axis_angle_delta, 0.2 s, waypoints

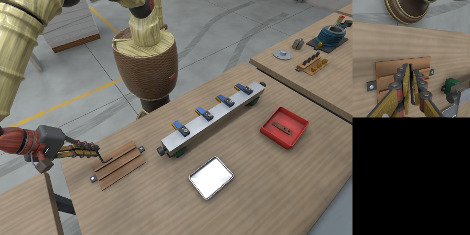R 316 -618 979, 16 50 -85, 19 83 52, 5. Base. Camera 720 -649 1501, -37 48 -80, 81 59 -3

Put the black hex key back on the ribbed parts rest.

position: 0.0 -0.3 -0.8; rotation: -0.04 0.67 -0.74 4.1; gripper: 0.0
base: 0.1 0.1 0.0
